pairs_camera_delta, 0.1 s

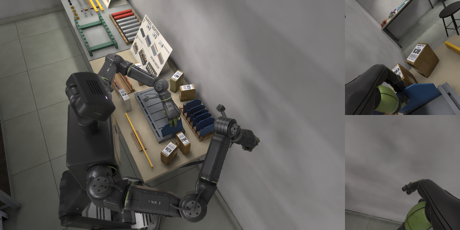R 282 128 1089, -2 59 80, 98 -16 14, 96, tips 15 -12 123, 23 106 124, 6 106 125, -10 40 66, -21 39 60. L -5 49 1450, 11 67 73, -44 -63 64, 0, tips 15 -39 124, 24 -53 126, 6 -54 125, -10 -43 56, -22 -42 51. Base. Camera 1326, 1 -59 -81

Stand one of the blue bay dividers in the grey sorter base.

R: position x=+0 y=+0 z=+0 thumb thumb_x=+0 thumb_y=+0 thumb_z=+0 index index_x=+0 index_y=+0 index_z=+0 middle middle_x=+0 middle_y=+0 middle_z=+0 ring ring_x=+0 ring_y=+0 ring_z=+0 little little_x=+1 little_y=+0 little_z=+0 | L: position x=-2 y=+6 z=+5 rotation rx=+1.2 ry=-1.2 rz=-0.4 thumb thumb_x=+1 thumb_y=-8 thumb_z=-3 index index_x=-1 index_y=+5 index_z=-2 middle middle_x=+0 middle_y=+3 middle_z=-1 ring ring_x=+0 ring_y=+1 ring_z=+0 little little_x=+1 little_y=+0 little_z=+1 | base forward=+0 left=+0 turn_left=+0.0
